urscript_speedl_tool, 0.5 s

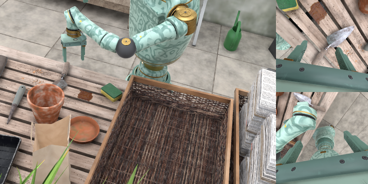R -149 780 1465, 0 100 0, -51 0 86, 110. L -155 1066 1353, 6 97 -22, -92 -4 -38, 75. Camera 1217, 10 67 73, 99 -15 0

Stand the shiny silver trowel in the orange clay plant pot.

speedl(in_tool([0.000, 0.000, 0.000, 0.00, 0.00, 0.00]), a=5) # right
rq_move(0) # right
speedl(in_tool([-0.146, 0.045, 0.085, -0.08, 0.05, 0.64]), a=5) # left
rq_move(81) # left
